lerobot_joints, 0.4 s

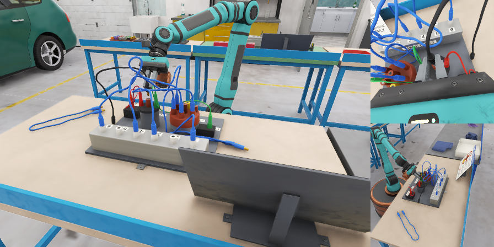R joints 31 -19 122 43 41 121, 573 -195 179, 76 5 -64, 7 -100 0, 14. Base. Camera 1303 220 485, -81 -29 -50, -34 94 0
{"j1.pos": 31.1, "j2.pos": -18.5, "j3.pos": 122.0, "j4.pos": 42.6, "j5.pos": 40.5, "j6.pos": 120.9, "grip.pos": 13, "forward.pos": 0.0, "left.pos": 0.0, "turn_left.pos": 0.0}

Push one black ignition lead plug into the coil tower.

{"j1.pos": 31.2, "j2.pos": -18.4, "j3.pos": 122.0, "j4.pos": 42.7, "j5.pos": 40.5, "j6.pos": 120.6, "grip.pos": 0, "forward.pos": 0.0, "left.pos": 0.1, "turn_left.pos": 0.0}
